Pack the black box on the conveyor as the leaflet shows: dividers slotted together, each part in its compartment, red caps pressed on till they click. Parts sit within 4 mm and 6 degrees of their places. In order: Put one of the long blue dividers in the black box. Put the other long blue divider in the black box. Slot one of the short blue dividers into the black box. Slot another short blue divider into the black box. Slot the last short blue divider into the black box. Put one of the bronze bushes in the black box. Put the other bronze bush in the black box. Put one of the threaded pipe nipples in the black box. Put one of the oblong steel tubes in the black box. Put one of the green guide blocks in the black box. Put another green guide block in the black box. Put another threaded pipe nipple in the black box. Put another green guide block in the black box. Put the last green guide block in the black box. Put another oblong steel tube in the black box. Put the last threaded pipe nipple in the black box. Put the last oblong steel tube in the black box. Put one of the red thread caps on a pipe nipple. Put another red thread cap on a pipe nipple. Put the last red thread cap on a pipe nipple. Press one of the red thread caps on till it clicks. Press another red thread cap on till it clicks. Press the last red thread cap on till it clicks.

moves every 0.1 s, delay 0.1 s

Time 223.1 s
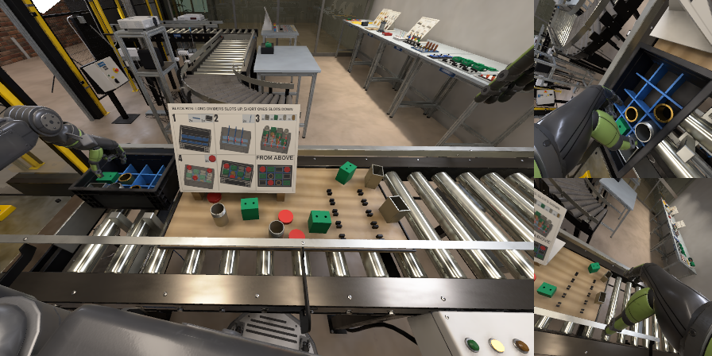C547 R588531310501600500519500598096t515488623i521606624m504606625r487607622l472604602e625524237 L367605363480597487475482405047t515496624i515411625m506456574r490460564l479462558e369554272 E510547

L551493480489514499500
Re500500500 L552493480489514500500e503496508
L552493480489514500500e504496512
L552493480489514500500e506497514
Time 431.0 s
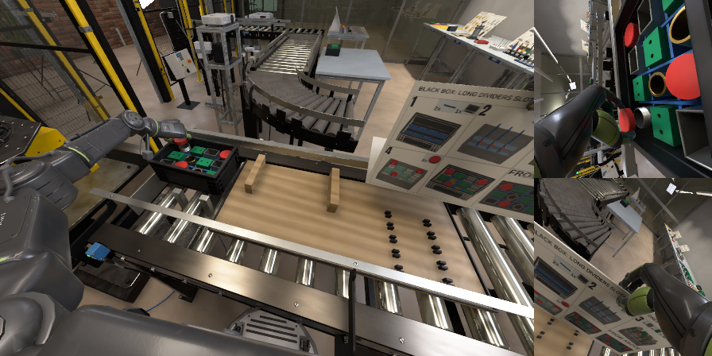C547 R632539337503599510529490595000t514541623i523554624m504552625r490543556l478542551e625530242 L407613412478578559406501465030t515484624i515424625m507455563r490457556l478458551e391565303 E510547

L500508500
L499504499
hold
hold
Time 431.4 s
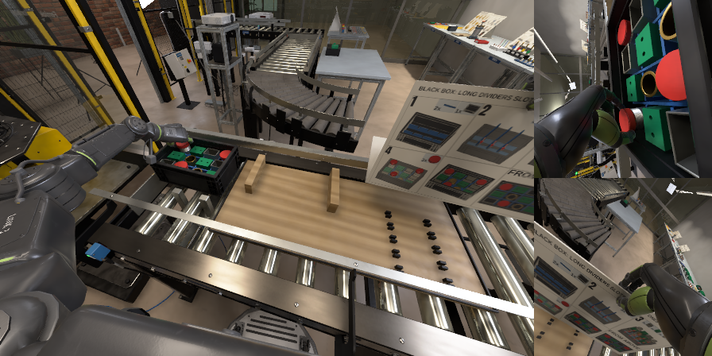C547 R632539337503599510529490595000t514541623i523554624m504552625r490543556l478542551e625530242 L407617412479578559406501465030t515484624i515424625m507455563r490457556l478458551e392567304 E510547

hold
hold
hold
L501499498
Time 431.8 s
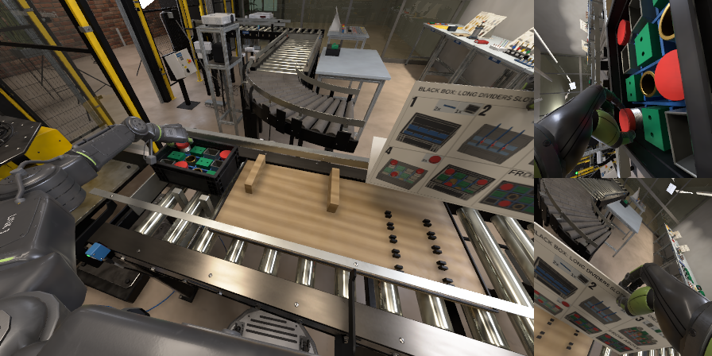C547 R632539337503599510529490595000t514541623i523554624m504552625r490543556l478542551e625530242 L407617412478578559406501465030t515484624i515424625m507455563r490457556l478458551e392567304 E510547

hold
hold
hold
hold
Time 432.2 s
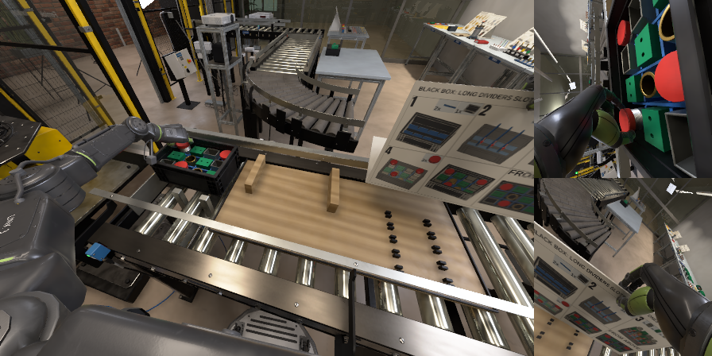C547 R632539337503599510529490595000t514541623i523554624m504552625r490543556l478542551e625530242 L407617412478578559406501465030t515484624i515424625m507455563r490457556l478458551e392567303 E510547

L500499499
hold
L500500500501500501500
L500502500
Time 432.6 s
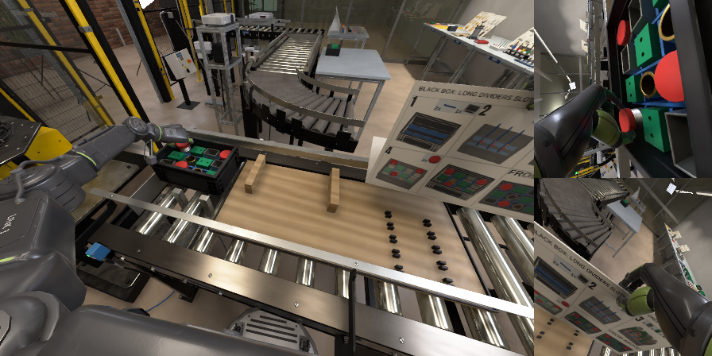C547 R632539337503599510529490595000t514541623i523554624m504552625r490543556l478542551e625530242 L407618412478578559406501465030t515484624i515424625m507455563r490457556l478458551e392567304 E510547

L500503499
L500502498
L500501498t500488498
Ri497489495
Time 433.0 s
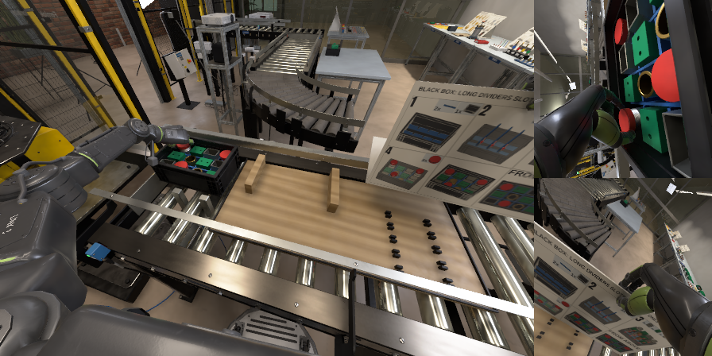C547 R632539337503599510529490595000t514541623i523554624m504552625r490543556l478542551e625530242 L407619412478577560406500465030t515484624i515424625m507455563r490457556l478458551e392568304 E510547

hold
hold
L499499499
Ri499490496 L499499499499500499500
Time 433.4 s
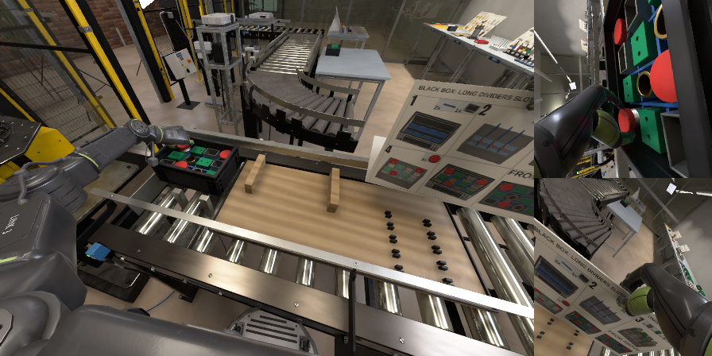C547 R632539337503599510529490595000t513541623i521555624m504552625r490543556l478542551e625530242 L407619412478577560406500465030t514484624i515424625m507455563r490457556l478458551e392568304 E510547

L499500499
L499501500
L500502499
L500501499t500491499i501509499
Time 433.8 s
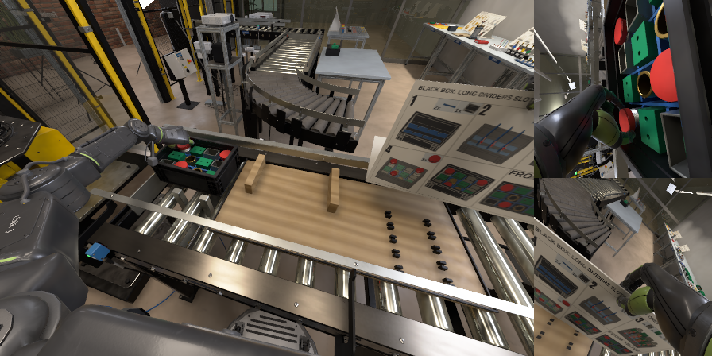C547 R632539337503599510529490595000t513541623i521555624m504552625r490543556l478542551e625530242 L407620413478578559406501465030t514484624i515423625m507455563r490457556l478458551e393568304 E510547

L499500499t500497500i500503500
Lt500501500i500499500
Lt500503500i500497500
Lt500505500i500495500
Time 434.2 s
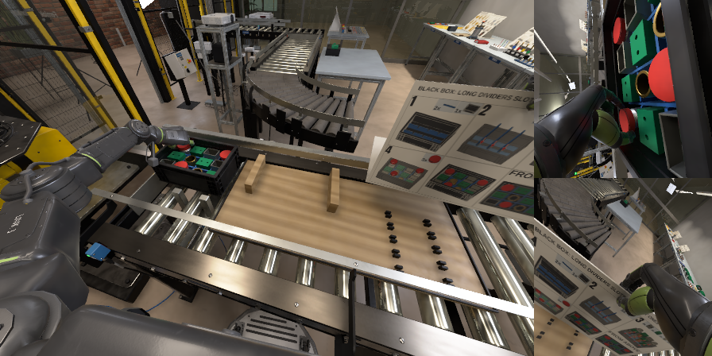C547 R632539337503599510529490595000t513541623i521555624m504552625r490543556l478542551e625530242 L407620413478578559406501465031t514485624i515422625m507455563r490457556l478458551e393569305 E510547

hold
Lm500501502r500501501l500501501
L500499498m500501505r500501502l500502504
Lm500500506r500502506l500501503
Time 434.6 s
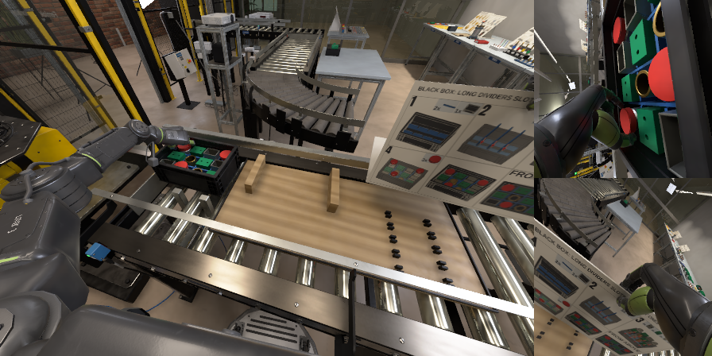C547 R632539337503599510529490595000t513541623i521555624m504552625r490543556l478542551e625530242 L407621413478578559406501465038t514489624i515418625m507455563r490457556l478458551e393569304 E510547

Lm500500506r500501504l501502504
Lt500499500m500500506r501503504l501501504
Rt497522489m501485491 Lr500501505l501501504
Lm500501504l500499503
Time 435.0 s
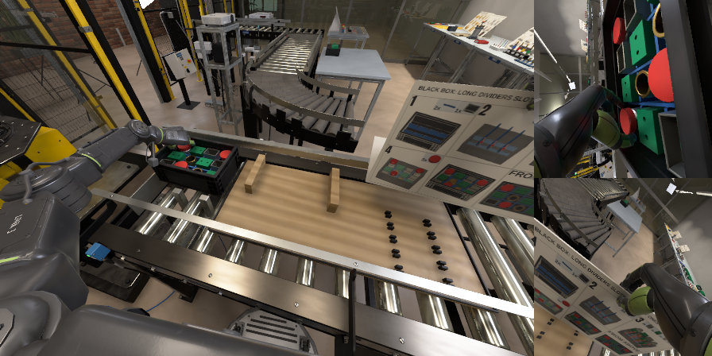C547 R632539337503599510529490595000t513541623i521555624m504552625r490543556l478542551e625530242 L407621413478578559406501465038t514490624i515418625m507456571r490459561l478461556e393569304 E510547

L500498499l501500502
Rm500488493 L500494499
L500488498t500495500i500505500r500500501e499492501
Rt498523489m498490494 L498477496499500499500e496486499
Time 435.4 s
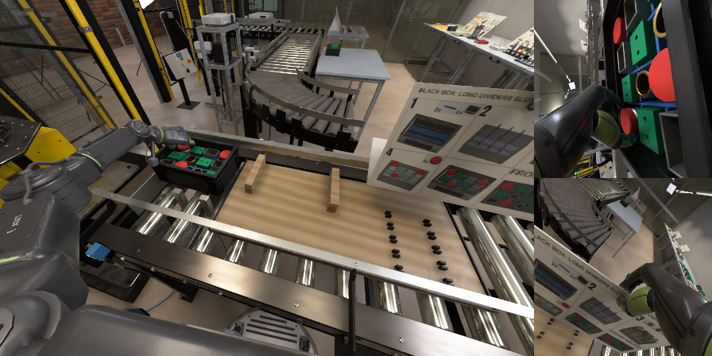C547 R632539337503599510529490595000t513540623i521554624m507552625r490543556l478542551e625530242 L407620413478578559406501465037t514489624i515418625m507457574r490460565l479461559e393568304 E510547

Rt498524489i499492497m497492496 L498469493498500498500i500505500e493483496
L495470483494499497500t500496500i500505500
Rt501523490m498487493 L492473473490498495500t500496500i500505500
Rm497484491 L489478465487497494500i500505500
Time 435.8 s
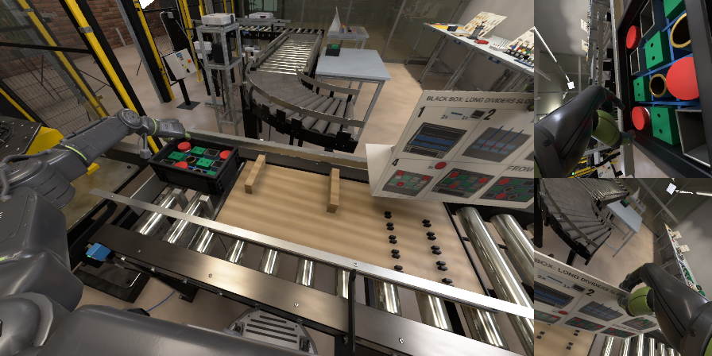C547 R632540337503599510529490595000t511541623i521553623m508554626r490543556l478542551e625530241 L407611410480579557406501465030t515485624i515423625m507457574r490460566l479461560e389562302 E510547

L488483461485496493500t500496500i500505500
Rt504523490m495485492 L488485460485496493500t500496500i500505500
L489487463486497493500t500496500i500505500
Rt505523490m495484491 L492490472489498494500t500496500i500506500
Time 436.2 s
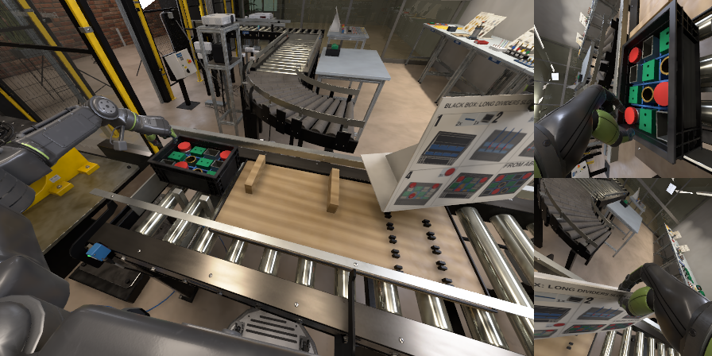C547 R632540337503599510529490595000t509541623i521551623m510554626r490543556l478542551e626530242 L402603393485592537409502460022t515480624i515429625m507457574r490460566l479461560e381557294 E510547

L495493481492498496500t500496500i500506500
Rt506523490i500494497m495483490 L498496490t500496500i500506500
Lt500495500i500506500
Lt500495500i501506500
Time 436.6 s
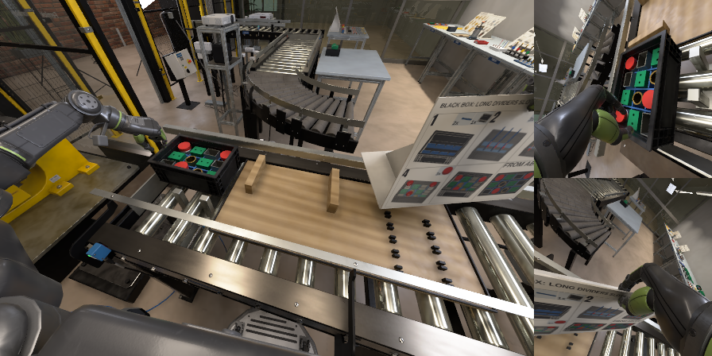C547 R632540337503599510529490595000t510542623i522551623m510555626r490543556l478542551e626530242 L399600384490596526410502457014t515475624i515436626m507457574r490460566l479461560e378555290 E510547

Rt507523490m496481489 Lt500495500i501506500
Lt500495500i501506500
Lt500495500i500506500 B500502498
Rt508523490m498481489 Lt500495500i500506500 B500510491
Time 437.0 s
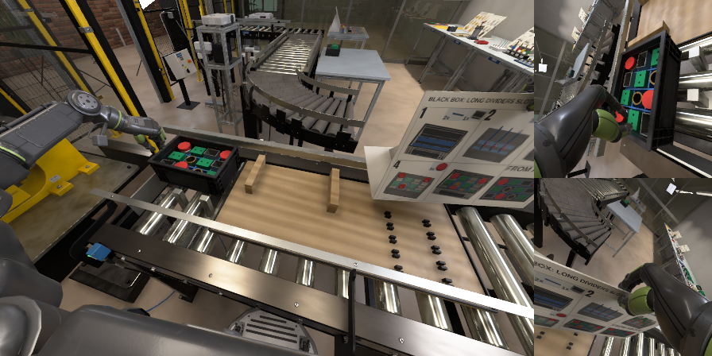C547 R632540337503599510529490595000t511541623i523553624m507554626r490543556l478542551e625530242 L399600384490596526410502457005t515469624i516443626m507457574r490460566l479461560e378555290 E510547

Lt500495500i501505499 B499522478
Lt500495500 B499535465
Lt500495500i500501500 B499546455
Lt500494500 B499552450
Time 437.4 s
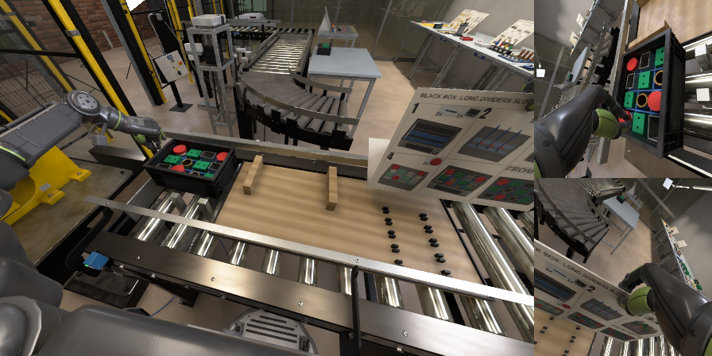C547 R631541337502599510529490595000t512541623i523553624m506553626r490543556l478542551e623530242 L398599384489596526410501457000t515464625i517452625m507457574r490460566l479461560e376555290 E510547

Lt500493500 B499553448
Rt508524489i498491496 Lt500496498i500502499m500500499 B500550451
Lt501497498i501504499m500500498r500499498l500500498 B500543458
Li501503499m500500497 B500531469
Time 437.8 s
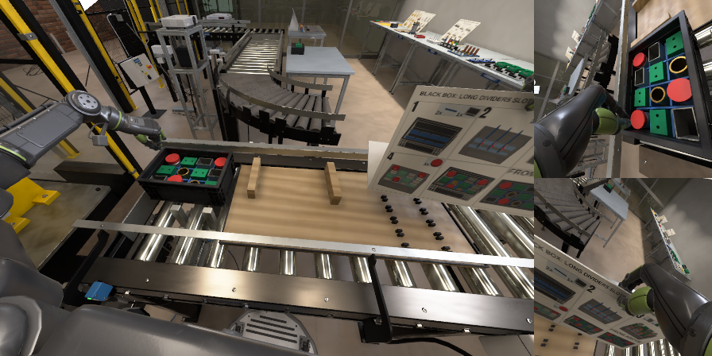C547 R632539337503599510529489595000t512541623i523554624m506553626r490543556l478542551e627530242 L400600384490596526410502457000t515461625i517449625m507457574r490460566l479461560e380555291 E510547

Li500501500m500500499 B500518482
Lt500494499i500503499m500500499r500500499
Lm500500499r500500499l500499499
Lm500500497r500500498l500499498
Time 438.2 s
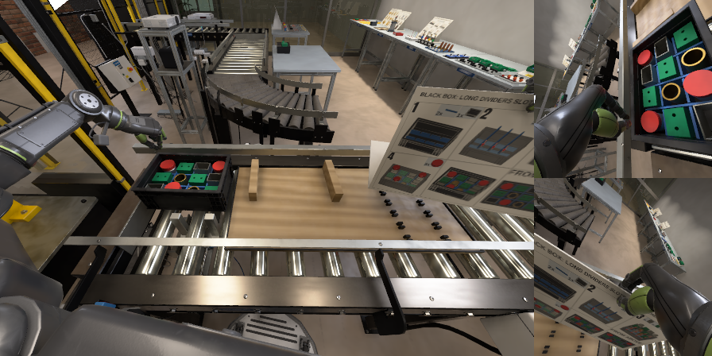C547 R633540337503599510529490595000t513541623i523554624m506553626r490543556l478542551e627530241 L400600384490596526410502457000t515462624i517450625m507457572r490459564l479461558e380555290 E510547

Lt501495498r500499498
Li501503499r500499498
Rt509524489m498482489
Lm500500499r500500499l501500499
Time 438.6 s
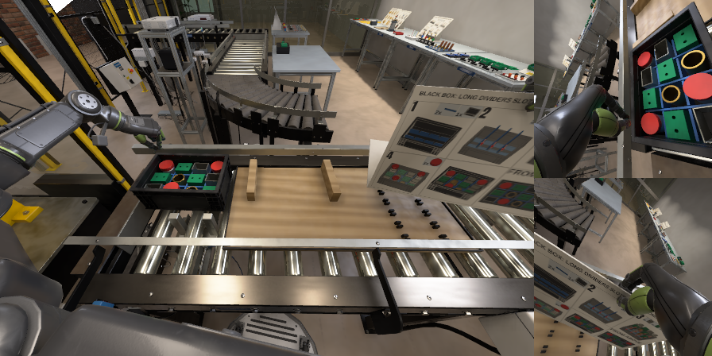C547 R632540337503599510529490595000t513541623i523554624m506553626r490543556l478542551e625530242 L399600384489596526410502457000t515461624i517450625m507457569r490459562l478460556e378555290 E510547

hold
Lt500496499
hold
L500502499499500500500
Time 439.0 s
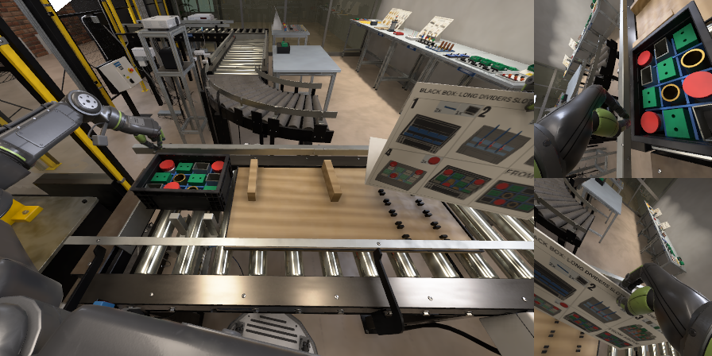C547 R632540337503599510529490595000t513541624i523554624m507552626r490543556l478542551e626530242 L399600384490596526410502457000t515461624i517449625m507457569r490459561l479460555e378555290 E510547

L499508499497499498500
L498514498495498497500
L497519498494498497500
L498518498494499497500
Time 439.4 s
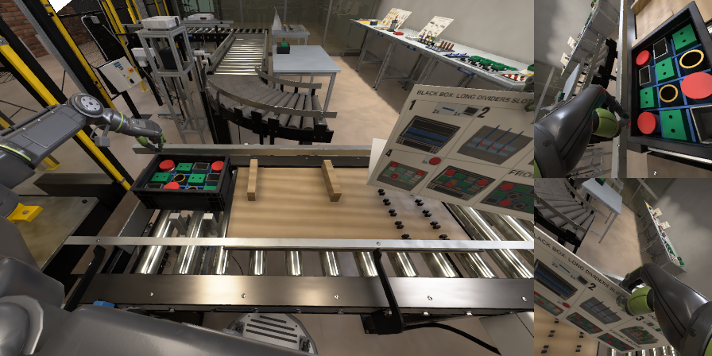C547 R632540337503599510529490595000t514541624i523554624m507552626r490543556l478542551e625530242 L399603384491597522410502456000t515461624i517449625m507457568r490459561l479460555e379556291 E510547

L499512499
L500506499t500497499
L500503498
L500503498
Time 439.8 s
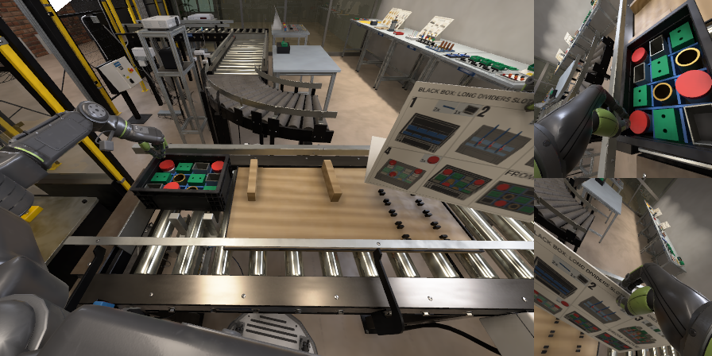C547 R632540337503599510529490595000t514541624i523554624m507552626r490543556l478542551e625530242 L399610384494598516411502455000t515461624i517449625m507457568r490459561l479460555e381559294 E510547

L500503498
L500503499
L500503499
Rt509525489m498482488 L500503499
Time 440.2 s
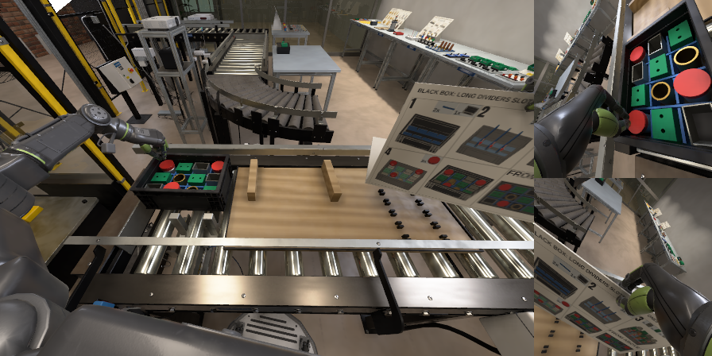C547 R632540337503599510529490595000t514541624i523554624m507552626r490543556l478542551e625530242 L399611384494598516411502455000t515461624i517450625m507457568r490459561l479460555e381559294 E510547

L500502499
L500504499
L500506499
L500507499
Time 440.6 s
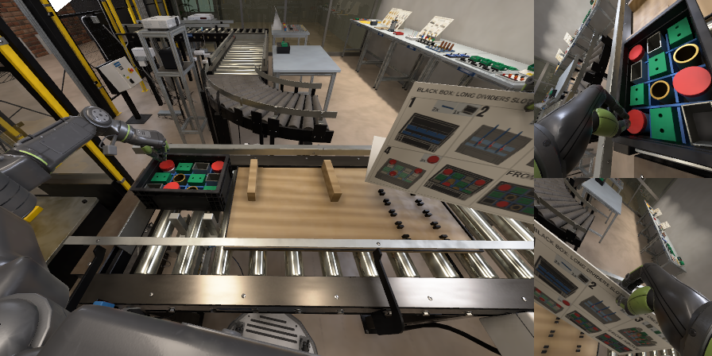C547 R632540337503599510529490595000t515541624i523555624m506552625r490543556l478542551e625530242 L399613384494598516411502455000t515461624i517450625m507457568r490459561l479460555e381560294 E510547

L500506499
Rm499484490 L499504498
L499502498
Rt504525488i498488495 Li500503499
